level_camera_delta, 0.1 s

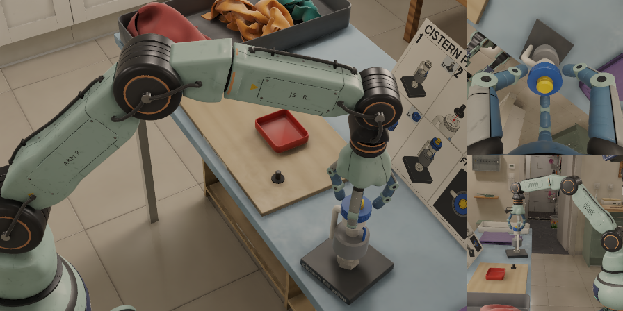R 212 950 842, 0 100 1, 67 1 -74, 60, tips 0 -38 146, 33 19 146, -33 19 146. Base. Camera 1131, -1 70 72, 100 1 0

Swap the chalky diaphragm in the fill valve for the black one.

R500500500500559500499t500500500i500500500m501500500
